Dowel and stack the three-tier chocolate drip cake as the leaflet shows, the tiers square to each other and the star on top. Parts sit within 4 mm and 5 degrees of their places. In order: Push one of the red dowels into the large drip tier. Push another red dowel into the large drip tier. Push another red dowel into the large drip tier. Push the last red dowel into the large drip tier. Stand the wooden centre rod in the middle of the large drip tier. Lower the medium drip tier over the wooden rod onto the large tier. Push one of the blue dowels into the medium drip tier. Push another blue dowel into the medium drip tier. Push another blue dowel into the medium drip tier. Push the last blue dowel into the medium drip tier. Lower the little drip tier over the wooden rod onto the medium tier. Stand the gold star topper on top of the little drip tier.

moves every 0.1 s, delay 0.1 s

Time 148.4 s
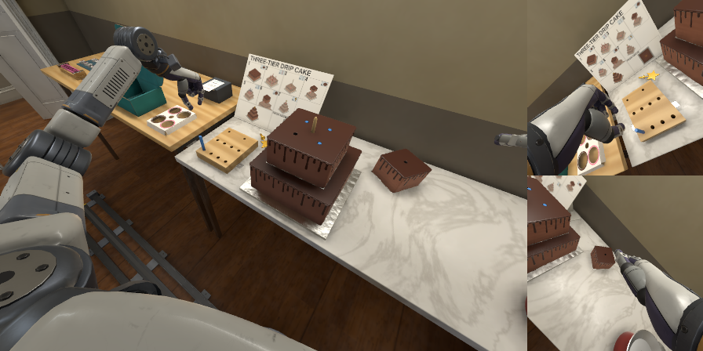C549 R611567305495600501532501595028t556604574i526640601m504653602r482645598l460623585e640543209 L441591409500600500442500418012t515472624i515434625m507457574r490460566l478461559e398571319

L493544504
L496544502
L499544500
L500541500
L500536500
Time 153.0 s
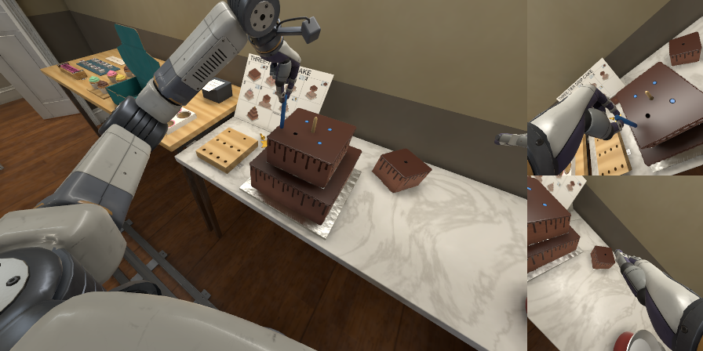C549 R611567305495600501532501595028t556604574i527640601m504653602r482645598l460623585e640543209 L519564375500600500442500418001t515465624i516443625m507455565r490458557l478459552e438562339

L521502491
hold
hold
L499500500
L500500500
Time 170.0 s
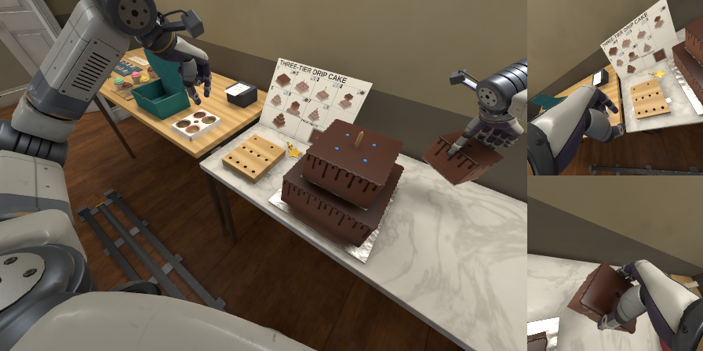C549 R639586359500600500593500536093t515491624i520602625m504596627r487596623l471612597e622542266 L462561371500600500464500407013t515473624i515434626m506456574r490460566l478461560e393562317

R469450500500494500500
R466452500500494500500
R461457501499494500500
R456461501499493500500t500518503m500493500
R451469501500490500500
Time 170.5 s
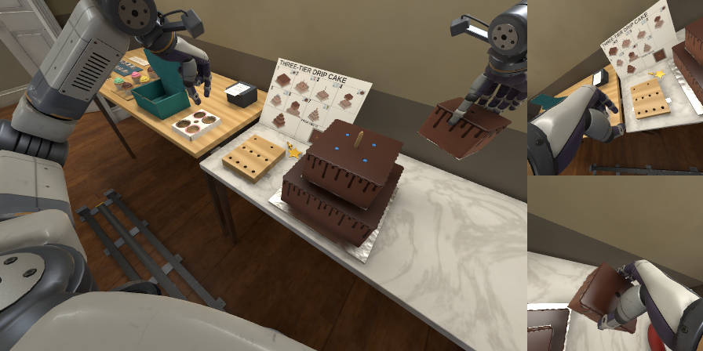C549 R619563359501600499588500547093t515491624i520602625m504596627r487596623l471612597e617530268 L462561371500600500464500407013t515473624i515434626m506456574r490460566l478461560e393562317

R448474502500488500500
R445481502499487500500
R446487501499487500500
R455493501499490500500
R466496500500493501500
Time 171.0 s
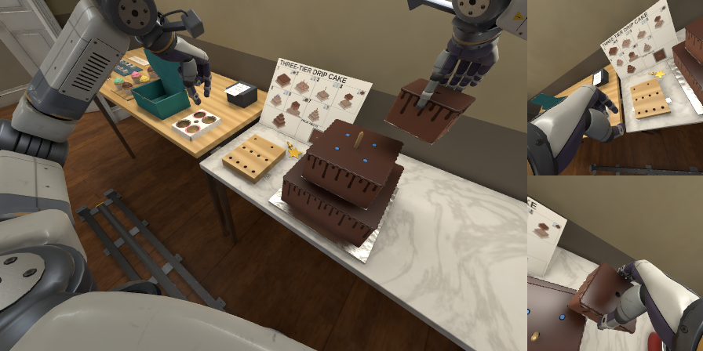C549 R592555360502600499576500565093t515491624i520602625m504596627r487596623l471612597e611525272 L462561371500600500464500407013t515473624i515434626m506456574r490460566l478461560e394562317

R471498500500494501500
R471498500500493500500
R461499501499491500500
R454499501499491500500
R458500501500492500500
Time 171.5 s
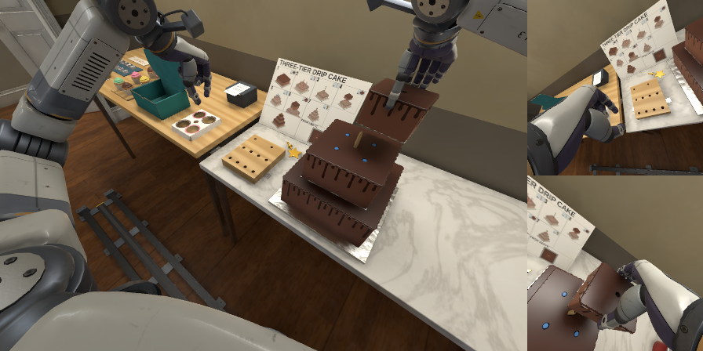C549 R572555361502600498566500575093t515491624i520602625m504596627r487596623l471612597e605524277 L462561371500600500464500407013t515473624i515434626m506456574r490460566l478461560e393562317

R470499500500494500500
R486498499
R497498499
R501498499500500501500
hold
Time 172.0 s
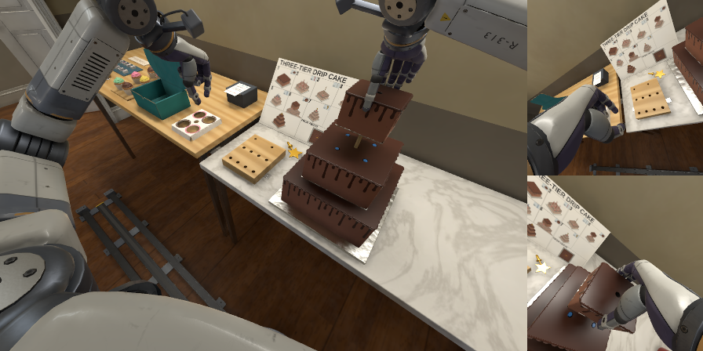C549 R565556361501600498562500579093t515491624i520602625m504596627r487596623l471612597e602524279 L462561371500600500464500407013t515473624i515434626m506456574r490460566l478461560e393562317

hold
R499500499500499498500
R499503498499498497500
R499504498
R499503499
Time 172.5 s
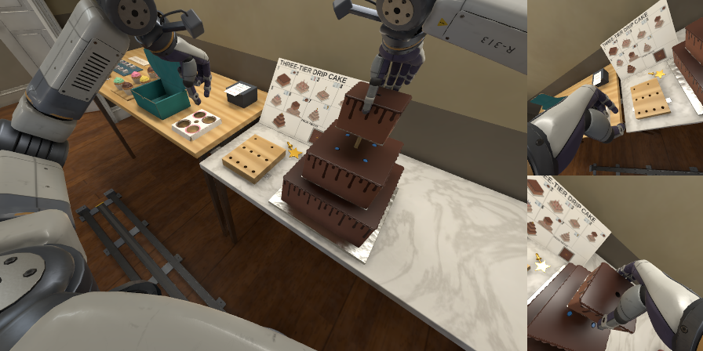C549 R564558360504600498560500580093t515491624i520602625m504596627r487596623l471612597e602524279 L462561371500600500464500407013t515473624i515434626m506456574r490460566l478461560e394562317

R500504499
R500506499
R499510498
R498518497
R499525497
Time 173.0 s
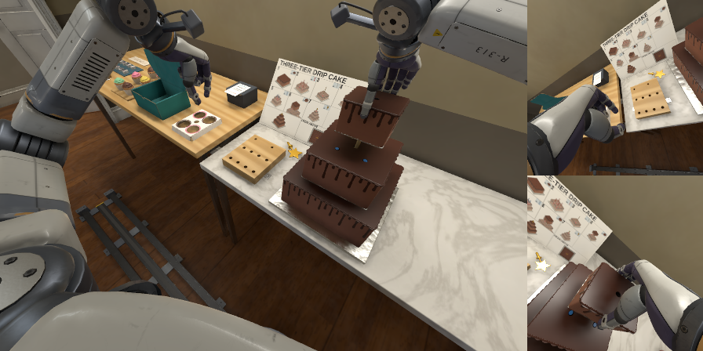C549 R564560360504600499560498580093t515492624i520603625m504597627r487597622l471612597e603526280 L462561371500600500464500407013t515473624i515434626m506456574r490460566l478461560e394562318

R500531498t500524503i500486503m500496499r501499500
R501530500
R500509500
R499502497i500488503m501492499r500497500
R499500498
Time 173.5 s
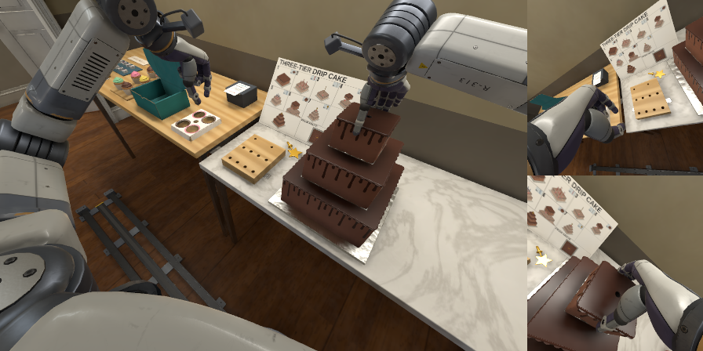C549 R564570359504600498560499580096t516486622i520607624m504602626r488602622l471612597e605530280 L462561371500600500464500407013t515473624i515434626m506456574r490460566l478461560e394562318

R500500500500500500500r500496501
Rt497530505i501482505
hold
hold
R499500500t497524505i501485505m500489501r500496501
